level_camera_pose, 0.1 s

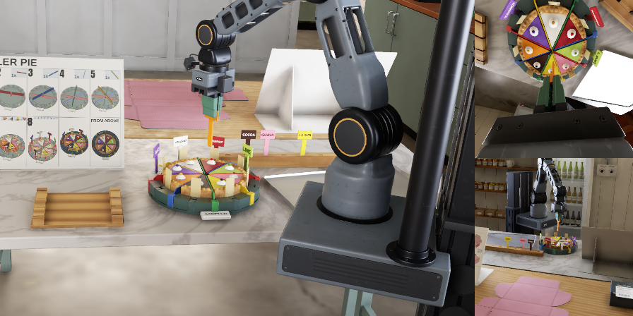R -24 504 1622, 1 100 1, 66 -1 75, 3. Base. Camera 721, 3 36 93, 100 -8 0
R494626655501600501566499575003 B500500500

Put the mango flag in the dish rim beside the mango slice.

R480627646500600500575500566000
